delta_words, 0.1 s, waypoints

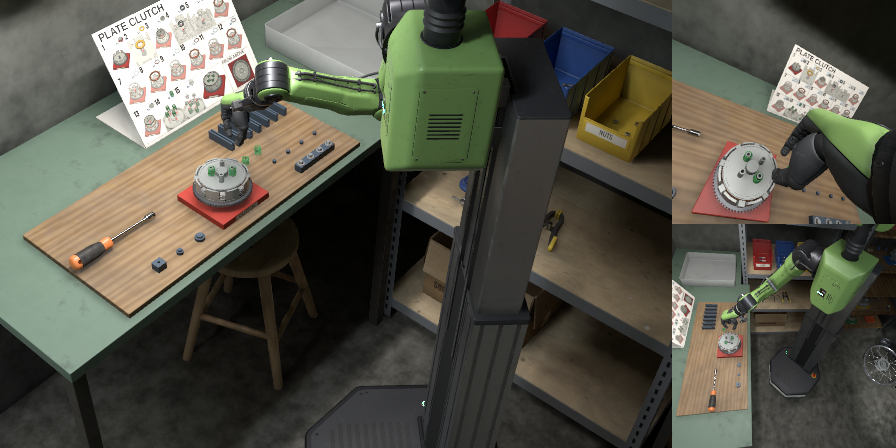R -176 1274 1616, -7 100 -6, -59 1 81, 12, tips 15 28 124, 15 67 126, 6 43 74, -10 41 66. Base. Camera 2317, 3 69 73, 100 -4 0

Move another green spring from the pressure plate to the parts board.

R down 38 tipaway 0 open 1t500500500i500500500m500500500r500500499 B500500500
